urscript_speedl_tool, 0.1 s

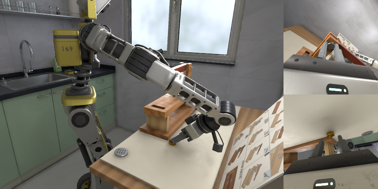R 147 370 606, -51 71 49, -69 0 -73, 47. L 195 160 975, 84 1 -54, -48 -45 -75, 23. Camera 421, 0 31 95, 100 -1 0

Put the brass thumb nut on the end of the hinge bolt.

speedl(in_tool([0.005, -0.004, 0.063, 0.00, 0.00, 0.00]), a=5) # right
rq_move(147) # right
speedl(in_tool([0.000, 0.000, 0.000, 0.00, 0.00, 0.00]), a=5) # left
rq_move(255) # left
